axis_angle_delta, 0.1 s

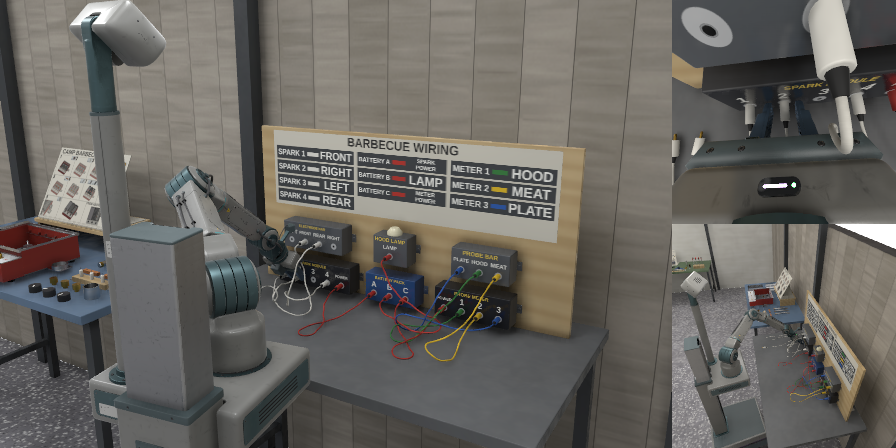R 748 205 51, 67 -11 -73, -18 -98 -1, 32. Camera -1039 -737 773, 88 40 -27, 41 -91 -2

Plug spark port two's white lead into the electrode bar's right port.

position: -1.3 0.2 1.5; rotation: -0.13 -0.35 -0.93 1.3
